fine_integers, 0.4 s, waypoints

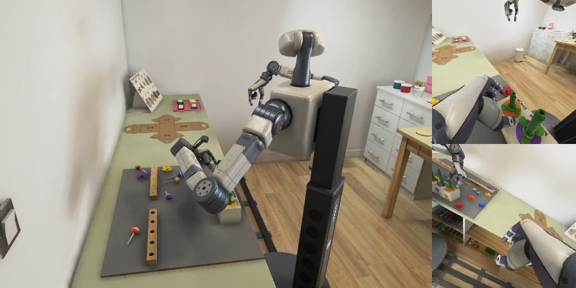R 430 -330 276, -14 14 -98, 70 71 0, 17, tips 15 24 125, 15 70 125, 6 43 74, -10 40 66, -21 39 60. L 345 171 110, -48 -38 -79, -54 84 -8, 39, tips 15 -10 125, 15 -83 126, 7 -44 68, -10 -40 60, -22 -40 54. Base. Camera -429 1215 806, 54 -74 -41, -80 -60 1
43045,-33032,27585,-11182,-27331,-1114,1742,1533,2413,12464,1496,7010,12514,636,4300,7351,-982,3970,6593,-2130,3928,5954,34522,17119,11046,6790,-24231,3324,3856,1492,-1022,12457,1480,-8340,12565,663,-4417,6806,-960,-4015,6039,-2176,-3992,5432,0,0,0

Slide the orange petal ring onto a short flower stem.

43052,-33029,27578,-11181,-27330,-1114,1784,1539,2415,12468,1490,7047,12515,630,4317,7381,-980,4005,6546,-2150,3973,5899,38301,16803,13071,8032,-24704,3327,4212,1496,-783,12441,1485,-8520,12552,665,-4395,7390,-957,-4029,6549,-2158,-3869,5896,-4,1,-3
